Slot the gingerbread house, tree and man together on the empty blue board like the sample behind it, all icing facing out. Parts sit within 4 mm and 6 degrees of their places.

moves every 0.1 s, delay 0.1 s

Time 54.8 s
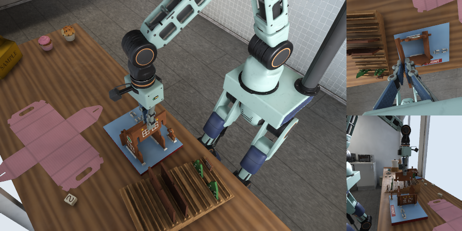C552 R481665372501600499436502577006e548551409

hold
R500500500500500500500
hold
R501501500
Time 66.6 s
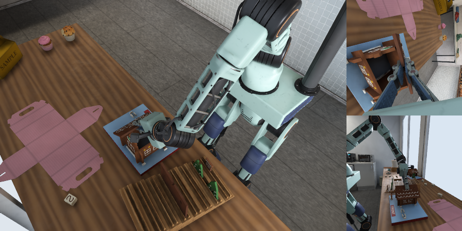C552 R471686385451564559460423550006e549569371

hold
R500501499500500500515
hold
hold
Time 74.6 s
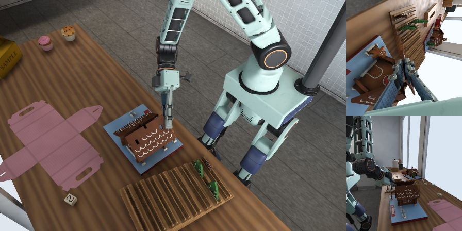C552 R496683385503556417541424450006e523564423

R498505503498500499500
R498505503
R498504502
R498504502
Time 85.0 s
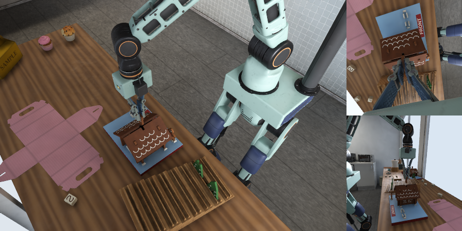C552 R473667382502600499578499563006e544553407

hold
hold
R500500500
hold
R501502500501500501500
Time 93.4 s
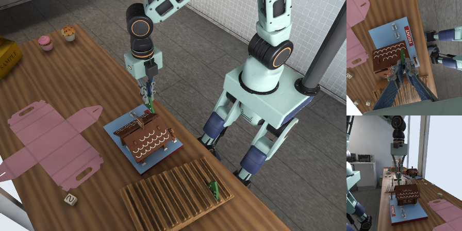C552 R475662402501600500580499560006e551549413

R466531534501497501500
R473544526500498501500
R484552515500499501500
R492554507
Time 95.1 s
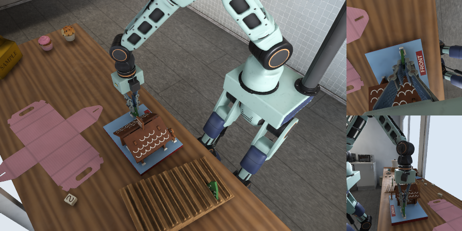C552 R462695414502600501577498563006e525564409

R500506500
R500506500
R500504500
hold
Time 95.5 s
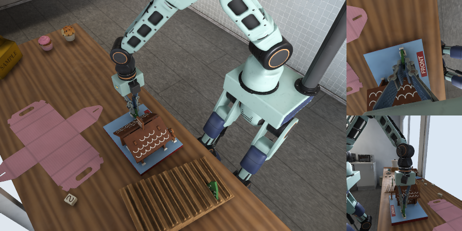C552 R463698414502600501577498563006e523565409

R500501500
hold
R500501500500500500515
hold
hold
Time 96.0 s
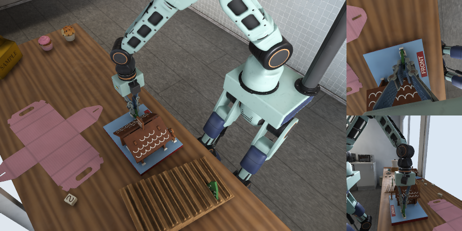C552 R463698414502600501577498563012e523566409

hold
hold
hold
hold
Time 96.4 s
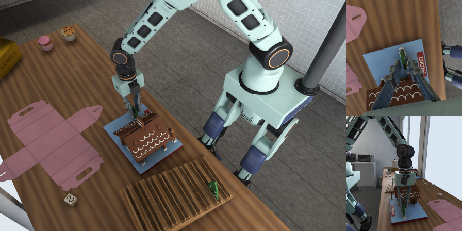C552 R463698414502600501577498563021e523565409

hold
R500491500
R500481500
R501470499
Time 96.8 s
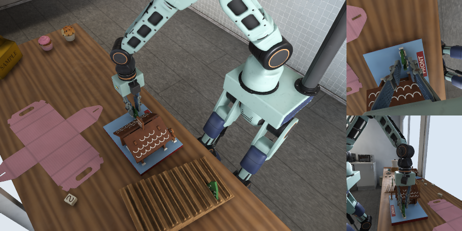C552 R462696414502600501577498563021e526564409

R503464497
R510460488500500500500
R519460479500501500500
R529470469500502500500
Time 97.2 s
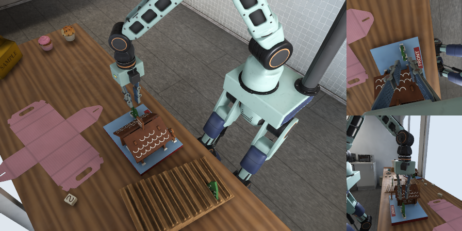C552 R465680410501600501578499563021e537556410

R535482462500503500500
R537493459
R537499457500502499500
R539502457500503499500
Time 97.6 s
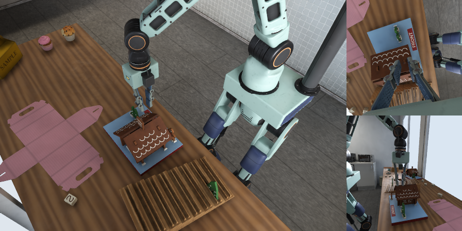C552 R481673394500600501580499561021e551550408

R539503457499503500500
R539503456499503500500
R538503457500503499500
R538503457500503499500
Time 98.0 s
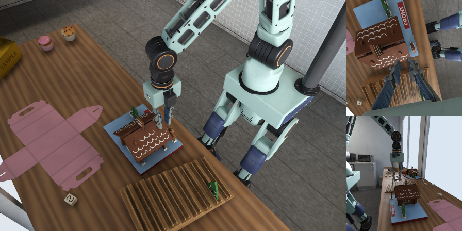C552 R498674376500600501582499557021e559548405

R539503457499502500500
R539503457499502500500
R539503457499503500500
R538504457499503499500
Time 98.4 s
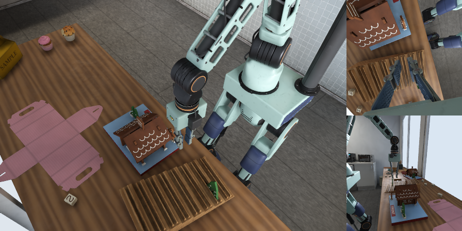C552 R515675357500600501584499554021e564548402

R537505458499503499500
R535509461
R532512464499502500500
R522514476
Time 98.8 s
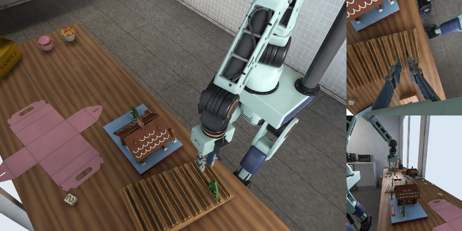C552 R531678340500600501586500550021e567550393

R511514487
R504509495
hold
hold
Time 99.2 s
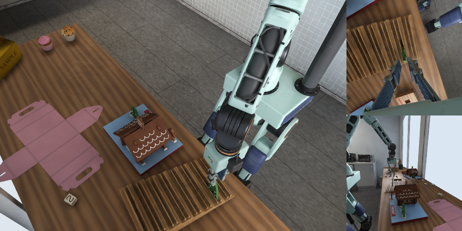C552 R535683334500600500587500549021e567552389

hold
R499505501500501500500
R499510501
R499514501e492505493
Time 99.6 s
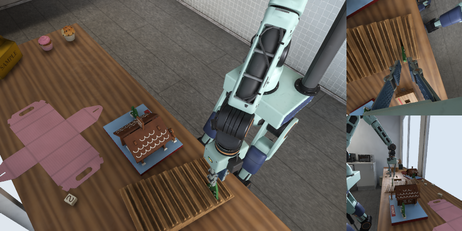C552 R535684335500600500587500549021e566552388

R500515500
R500512500500500500500
R500508500
hold
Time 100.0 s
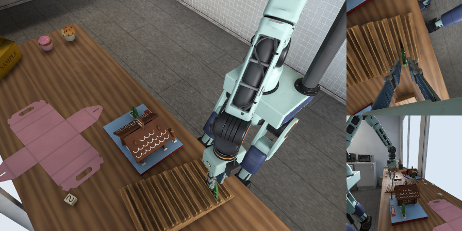C552 R535690335500600501587500549021e564554386

R500501500
hold
hold
R500500500500500500485
hold
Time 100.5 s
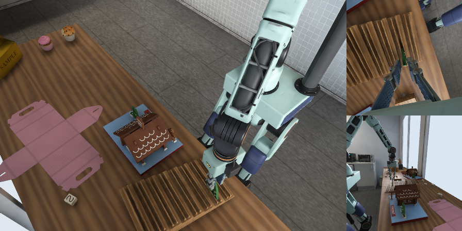C552 R535691335500600500587500549021e564554385

hold
hold
hold
hold
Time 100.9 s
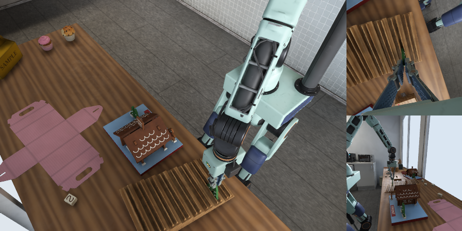C552 R535691335500600500587500549007e564554385

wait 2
R500490500
R499480502500499500500
R493468508500495500500
R485463516500490500500
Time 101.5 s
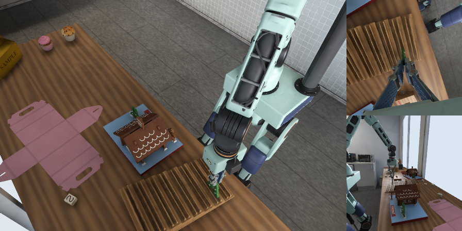C552 R534682336500600500586500552007e566551391

R476464526500484500500
R468469535501478500500
R464476540501475500500
R462482542501474500500
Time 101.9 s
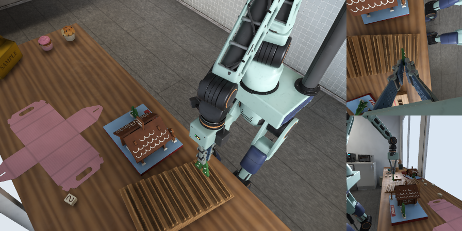C552 R521669350500600500567500575007e566546405

R462484543501474500500
R462485542501474500500
R462486542500473500500
R461486542500472500500
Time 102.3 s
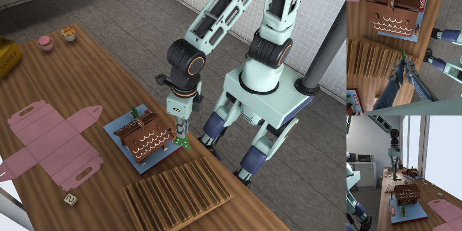C552 R504662368501600499533500594007e565545412

R461485543501472501500
R462485542501473501500
R462485543501473500500
R462486543501473500500
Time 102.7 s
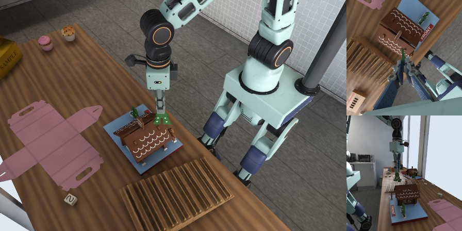C552 R487655387501600499492501600007e561546415

R462489542501473501500
R462493542501473501500
R462504542501474500500
R465517539500475500500
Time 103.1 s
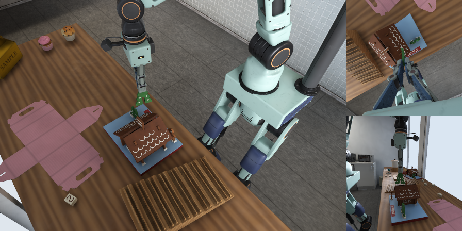C552 R471653405501600500454501589007e550549416

R473532529500481501500
R483540518500488501500
R492536508501494501500
R497526502501498501500
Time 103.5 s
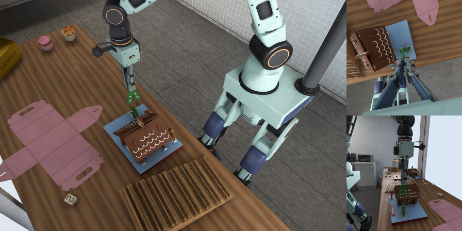C552 R462668414502600500437501578007e538554416

R501512500
hold
hold
R500500499
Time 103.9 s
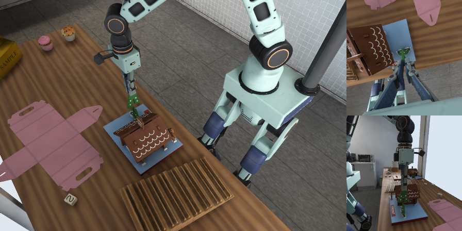C552 R462671414501600500437500578007e537555416

hold
hold
R500506499
R500512499499499500500
R500519499
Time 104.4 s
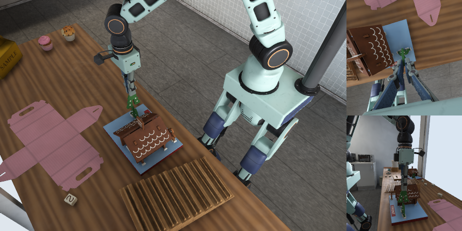C552 R462673414501600500437501578007e536555415

R500521500
R500519500
R500514500
R501512500
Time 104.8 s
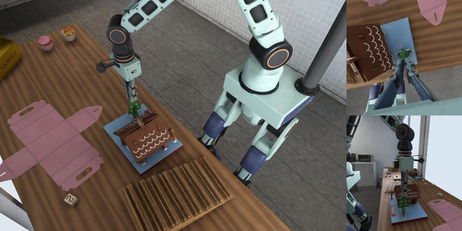C552 R462681414501600499437501577007e532558415

R500511500
R500511500
R500511499
R500511499
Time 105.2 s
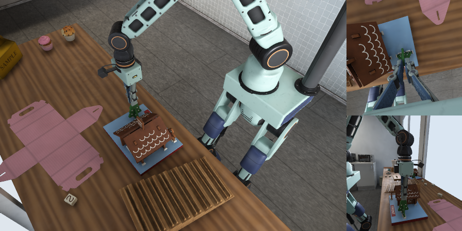C552 R463686414501600499437501577007e529560414

R500511500
R500509500
R500508500
hold
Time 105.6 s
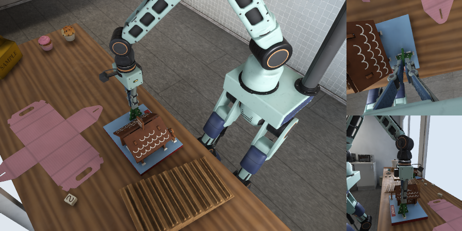C552 R462690413501600499437501577007e527561414

hold
hold
R500501500500500500515
hold
hold
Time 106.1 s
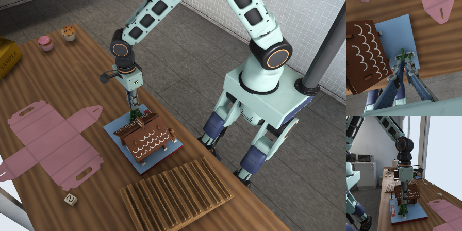C552 R463691413501600499437501577011e527561414

hold
hold
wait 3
R500489500
R500477500
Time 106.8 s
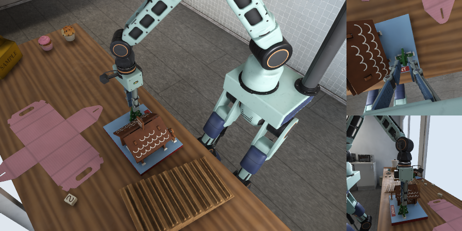C552 R463691413501600499437501577022e528561414

R500464501
R500455500
R500449500
R501449500
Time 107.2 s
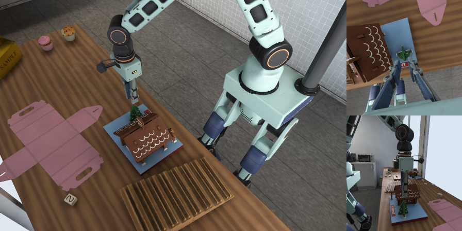C552 R462674413501600499437501577022e537555416

R501459500
R500473500
R500487500
R500496500
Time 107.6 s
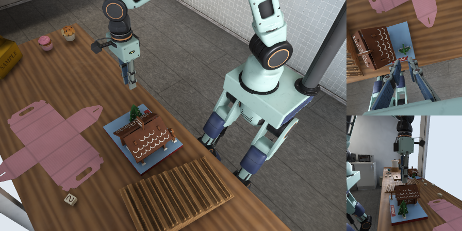C552 R462658413500600499437501577022e543552417

hold
hold
hold
hold
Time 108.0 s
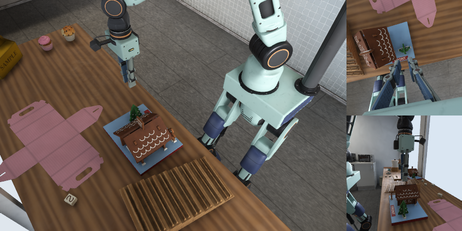C552 R463658414501600499437501577022e543552417

hold
hold
hold
hold
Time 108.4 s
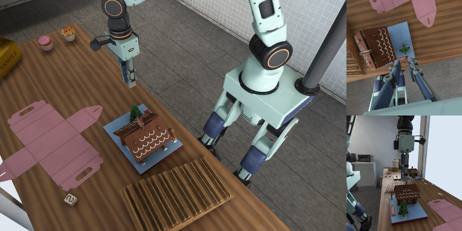C552 R463658413501600499437501577022e543552417

done
